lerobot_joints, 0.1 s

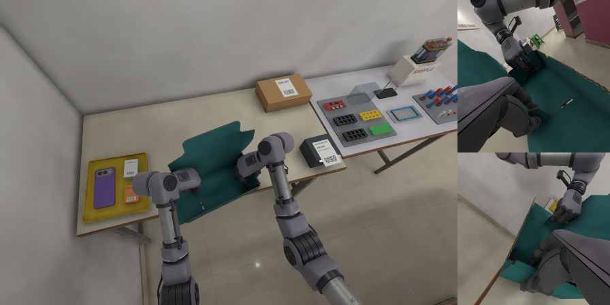R joints 51 -8 64 30 -110 -74, 617 -108 858, 0 -6 -100, -4 100 -6, 21, tips 16 18 127, 21 51 120, 5 57 119, -12 58 118, -27 38 60. L joints 43 -6 78 37 -101 -62, 620 102 856, 7 -9 -99, -21 97 -10, 0, tips 14 -38 123, 21 -50 125, 5 -45 62, -12 -43 55, -28 -40 50. Torso joints 355. Base. Camera 342 78 1634, 45 -16 -88, -24 -97 5
{"right_j1.pos": 51.3, "right_j2.pos": -8.2, "right_j3.pos": 63.6, "right_j4.pos": 30.0, "right_j5.pos": -110.0, "right_j6.pos": -73.9, "right_grip.pos": 22, "right_thumb_x.pos": 16.3, "right_thumb_y.pos": 17.7, "right_thumb_z.pos": 126.6, "right_index_x.pos": 20.9, "right_index_y.pos": 51.3, "right_index_z.pos": 119.8, "right_middle_x.pos": 5.0, "right_middle_y.pos": 56.5, "right_middle_z.pos": 119.1, "right_ring_x.pos": -11.8, "right_ring_y.pos": 58.1, "right_ring_z.pos": 118.5, "right_little_x.pos": -27.1, "right_little_y.pos": 37.9, "right_little_z.pos": 60.1, "left_j1.pos": 42.6, "left_j2.pos": -5.9, "left_j3.pos": 77.6, "left_j4.pos": 36.7, "left_j5.pos": -101.3, "left_j6.pos": -61.8, "left_grip.pos": 0, "left_thumb_x.pos": 13.6, "left_thumb_y.pos": -38.4, "left_thumb_z.pos": 123.4, "left_index_x.pos": 20.6, "left_index_y.pos": -50.0, "left_index_z.pos": 125.5, "left_middle_x.pos": 5.0, "left_middle_y.pos": -45.1, "left_middle_z.pos": 62.0, "left_ring_x.pos": -11.8, "left_ring_y.pos": -43.4, "left_ring_z.pos": 55.5, "left_little_x.pos": -27.7, "left_little_y.pos": -39.8, "left_little_z.pos": 50.4, "t1.pos": 355.3, "forward.pos": 0.0, "left.pos": 0.0, "turn_left.pos": 0.0}

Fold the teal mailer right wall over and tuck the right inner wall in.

{"right_j1.pos": 50.9, "right_j2.pos": -8.3, "right_j3.pos": 64.3, "right_j4.pos": 29.5, "right_j5.pos": -109.8, "right_j6.pos": -73.1, "right_grip.pos": 6, "right_thumb_x.pos": 21.3, "right_thumb_y.pos": 51.6, "right_thumb_z.pos": 118.6, "right_index_x.pos": 19.9, "right_index_y.pos": 38.1, "right_index_z.pos": 112.7, "right_middle_x.pos": 5.0, "right_middle_y.pos": 44.3, "right_middle_z.pos": 110.6, "right_ring_x.pos": -10.8, "right_ring_y.pos": 45.1, "right_ring_z.pos": 111.3, "right_little_x.pos": -26.8, "right_little_y.pos": 38.0, "right_little_z.pos": 60.1, "left_j1.pos": 42.5, "left_j2.pos": -5.8, "left_j3.pos": 76.7, "left_j4.pos": 37.1, "left_j5.pos": -101.1, "left_j6.pos": -61.7, "left_grip.pos": 1, "left_thumb_x.pos": 17.8, "left_thumb_y.pos": -59.2, "left_thumb_z.pos": 115.2, "left_index_x.pos": 18.7, "left_index_y.pos": -28.0, "left_index_z.pos": 114.2, "left_middle_x.pos": 5.0, "left_middle_y.pos": -44.7, "left_middle_z.pos": 62.9, "left_ring_x.pos": -11.6, "left_ring_y.pos": -43.5, "left_ring_z.pos": 55.5, "left_little_x.pos": -27.5, "left_little_y.pos": -39.9, "left_little_z.pos": 50.3, "t1.pos": 355.0, "forward.pos": 0.1, "left.pos": 0.0, "turn_left.pos": 0.0}
